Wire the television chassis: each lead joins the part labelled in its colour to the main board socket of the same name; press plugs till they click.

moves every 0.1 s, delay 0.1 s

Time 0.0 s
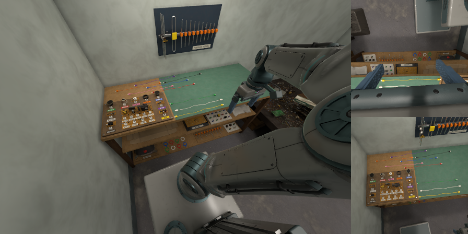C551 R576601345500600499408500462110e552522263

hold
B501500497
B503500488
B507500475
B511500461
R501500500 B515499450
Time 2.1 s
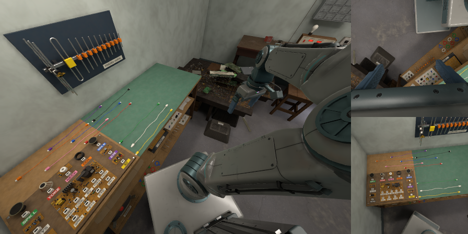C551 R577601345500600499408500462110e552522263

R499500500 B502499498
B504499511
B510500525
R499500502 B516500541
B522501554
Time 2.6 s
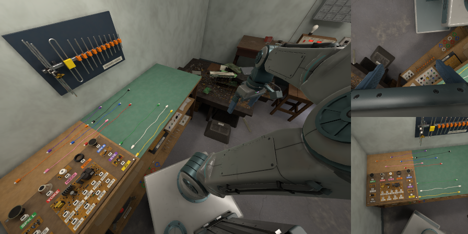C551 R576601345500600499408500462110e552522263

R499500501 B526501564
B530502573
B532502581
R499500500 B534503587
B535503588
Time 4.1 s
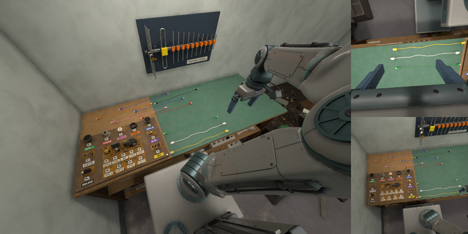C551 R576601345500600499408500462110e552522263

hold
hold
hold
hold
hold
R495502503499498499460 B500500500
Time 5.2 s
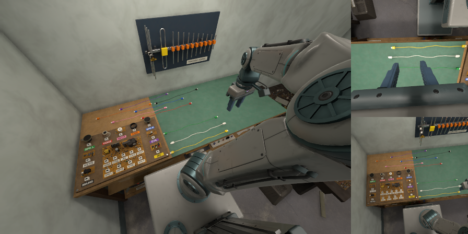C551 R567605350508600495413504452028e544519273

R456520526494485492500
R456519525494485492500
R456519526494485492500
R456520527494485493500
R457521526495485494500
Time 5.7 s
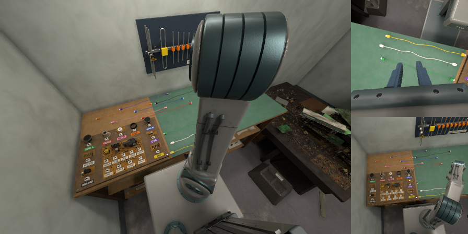C551 R545615363524596488429509430028e509519295

R456520526495485494500
R456520525495485494500
R456520526495485494500
R456520526496485495500
R456520526496485495500
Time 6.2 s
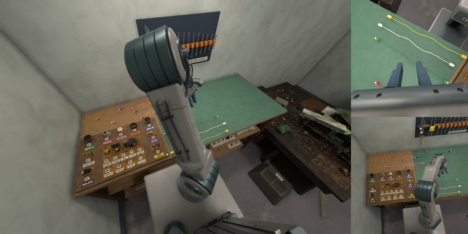C551 R523626375538592487451508413028e487529308

R455520526496485495500e466525518
R455520527496485496500e467527517
R455520526497485496500
R456520526497485496500
R456521526498485496500
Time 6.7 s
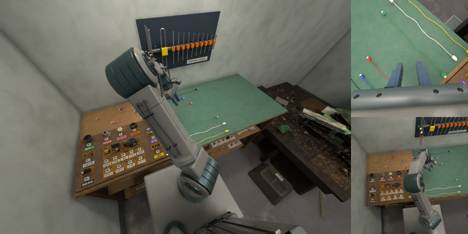C551 R501636388548587493476505403028e471542317

R456521527498485496500
R455520527498484496500
R455520527499484495500
R455521526499484495500e476534510
R455521526500484496500e477536510
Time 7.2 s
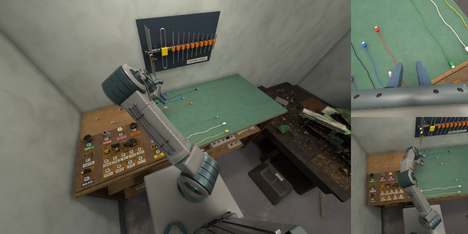C551 R478646402556583503503502400028e460558323

R454521526500484496500
R455520527501484495500
R455520527501484495500
R455521527502484495500
R456521527503484494500
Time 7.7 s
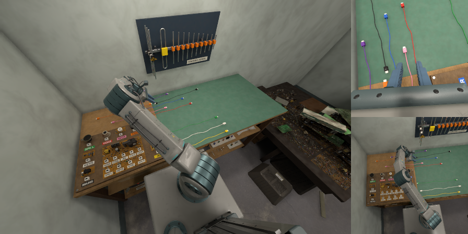C551 R455657415560578519530501405028e451578329

R457522526503485494500
R462522524503486494500
R468521523503487495500
R477520518503490496500
R486518514502493497500
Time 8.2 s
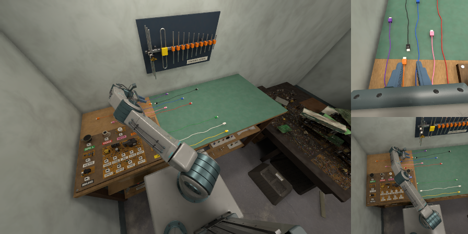C551 R436667427560571537552501415028e449603336

R494514509
R498508505501498500500
R500503502
hold
hold
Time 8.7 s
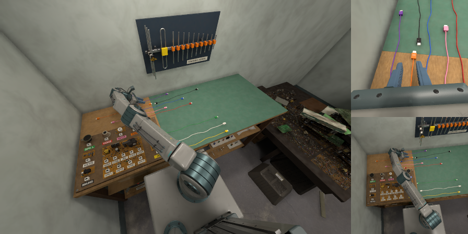C551 R433673430559569542556501417028e450609338

hold
R506504502
R513509504499500500500
R522515506498500500500
R525517507
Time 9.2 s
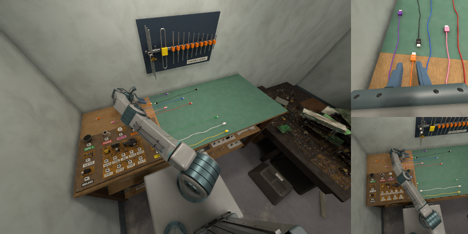C551 R438676431559569541556500417028e451608339

R521517506499499500500
R513515505
R506512503
R503509502
hold
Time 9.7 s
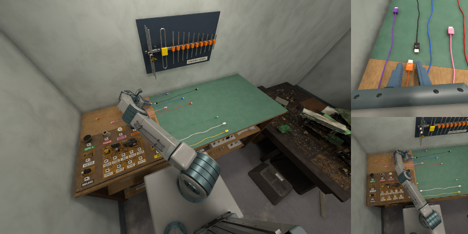C551 R444683433559570541557499418028e452609340

hold
R500500500
R500500500500500500472
hold
hold
hold
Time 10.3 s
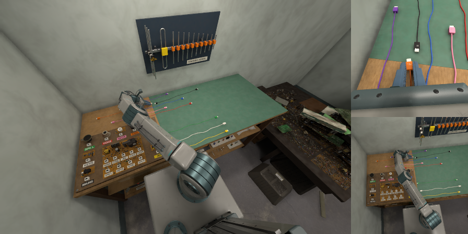C551 R444683434559570541557499418013e452609340

R500498500
R500494500
R500489500
R500485499
R500485499
R500487500
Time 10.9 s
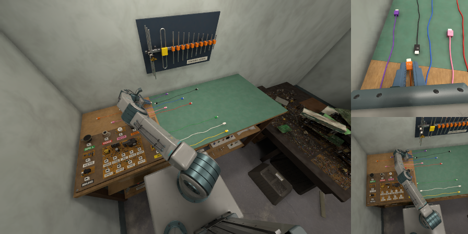C551 R444679433559570541557499418013e451605339

R500491500
hold
hold
hold
R501498497500502502500
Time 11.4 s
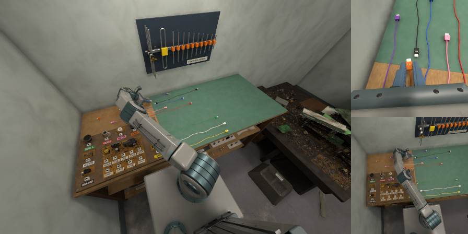C551 R444676433559570541557499418013e451603339

R501494494501504505500
R502489488502507509500e494475489
R502485483503510512500
R503482479504512514500
R503481478504513515500
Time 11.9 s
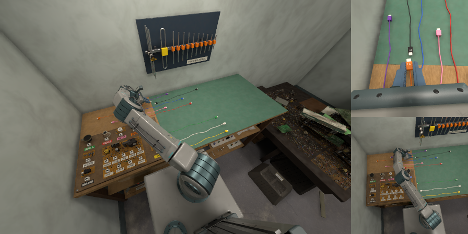C551 R445670427553577536545511411013e449590333

R503482478504513516500
R502482478504513516500
R502481478504512515500
R503481478504512515500
R503482478504513515500
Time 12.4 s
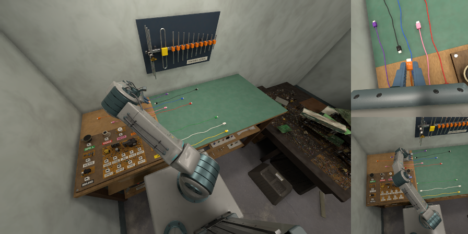C551 R447661416538587533520527406013e452569324

R502483477504513515500
R500485476504513515500
R498488475504512515500
R496493474504512516500
R493496474504513516500
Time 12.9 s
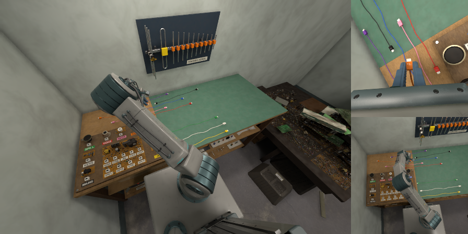C551 R446655402519592533487536408013e458553314

R490499474503513515500
R489500474503513515500
R488501474504512515500
R489501474504512515500
R488502473504512515500
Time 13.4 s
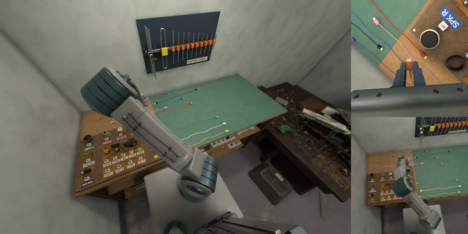C551 R441655391503593537461535415013e462544305

R488503474504512516500
R488502474504513516500
R488502474504513515500
R488503474504512515500
R488504474504512515500
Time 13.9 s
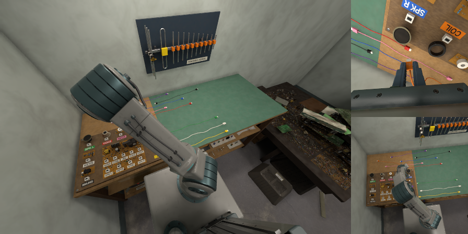C551 R435656377488589544435527429013e466538297

R488504474504512516500
R488505474504513516500
R489508476504513515500
R490512478504512515500
R491517482504512515500
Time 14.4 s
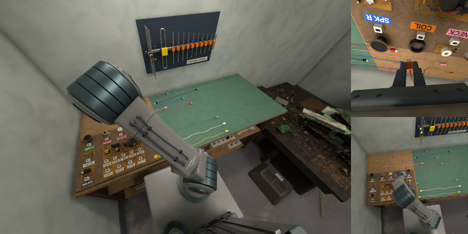C551 R430660365476580555416511447013e468536295

R494521487504512515500e493511521
R495522491503510513500e489515521
R497521495503507510500e488516518
R499516497502504506500
R500510499501502502500
